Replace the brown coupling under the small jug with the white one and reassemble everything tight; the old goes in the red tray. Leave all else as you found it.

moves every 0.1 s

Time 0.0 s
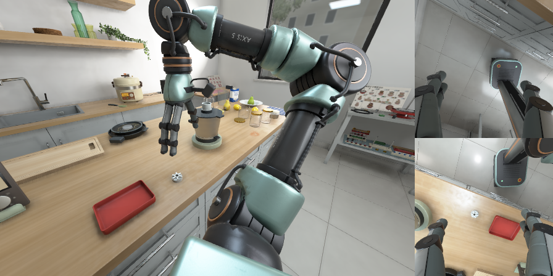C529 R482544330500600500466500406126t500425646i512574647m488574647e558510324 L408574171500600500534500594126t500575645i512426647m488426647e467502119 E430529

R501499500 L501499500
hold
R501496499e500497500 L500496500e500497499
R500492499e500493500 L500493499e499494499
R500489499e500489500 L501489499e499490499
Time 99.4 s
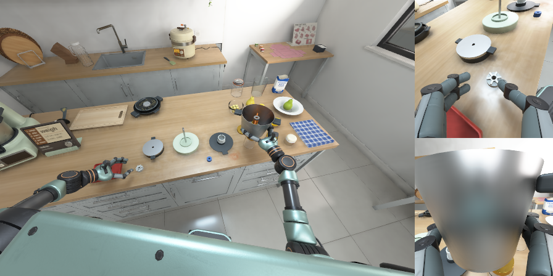C553 R561636370468500595595500532126t500425645i512569647m488566647e568632236 L390676333550562561566519427048t500533645i512468647m488468647e368590235 E508552

L519502497500503500500
L505500498
hold
hold
hold
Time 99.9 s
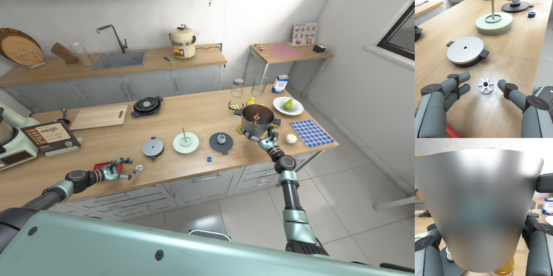C553 R561636370468500595595500532126t500425645i512569647m488566647e568632236 L394677333552562559564519425048t500533645i512468647m488468647e370593235 E508552

hold
L505505502501500500500t500499500i500501500m500501500
L508513506t500495499i500504499m500504499
L509517507t500497500i500502500m500502500
L507517505t500495499i500504499m500504499
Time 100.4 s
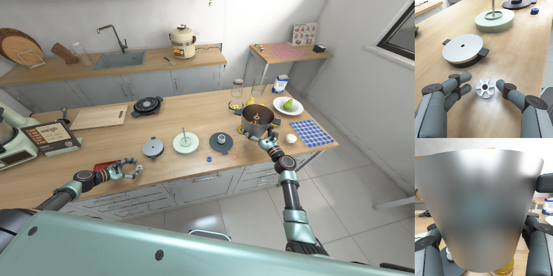C553 R561636370468500595595500532126t500425645i512569647m488566647e568632236 L397683336552561560564519425042t500530645i512471646m488470646e375601235 E508552

L504516501t500500501i500500501m500500501
L502514499
L501508498
Lt500501500
Rm500470503 L500501498
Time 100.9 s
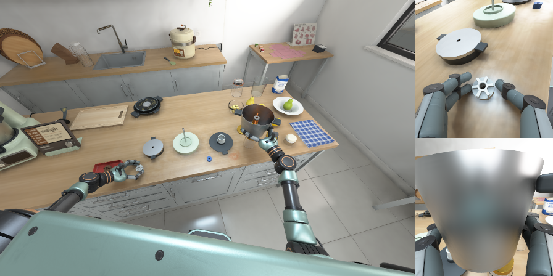C553 R561636370468500595595500532126t500425645i512569647m488566647e568632236 L398688337552561560564519425041t500529645i512470647m488470647e380607237 E508552

Lt500502500
Lt500497500i500505499m500505499
Lt500496500i500506499m500506499
hold
Lt500496500i500505500m500505500
Lt500501500i500504500m500499500
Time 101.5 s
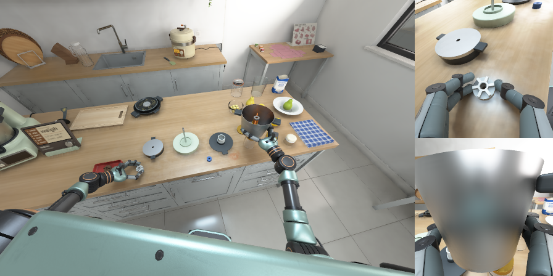C553 R561636370468500595595500532126t500425645i512569647m488566647e568632236 L398688337552561560564519425034t500526645i512476646m488475646e380607237 E508552

Lt500495499i500503499m500504499
Lt500489497i500506498m500509498
Lt500484495i500509497m500513497
Lm500513496
Lt500486495i500507498m500516495
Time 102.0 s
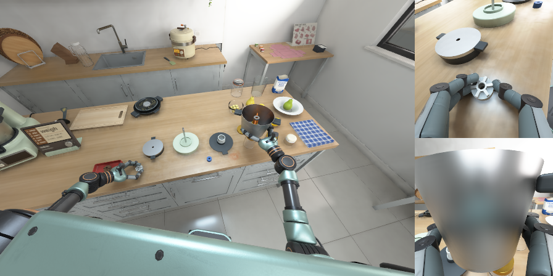C553 R561636370468500595595500532126t500425645i512569647m488566647e568632236 L398688336552561560564519425026t500522644i512484644m488474647e380608237 E508552

L499498498t500489497i500504499
L499492498t500487496i500505499m500518495
L500487499t500492498i500501500m500514497
L501484499m500513497
L501485499
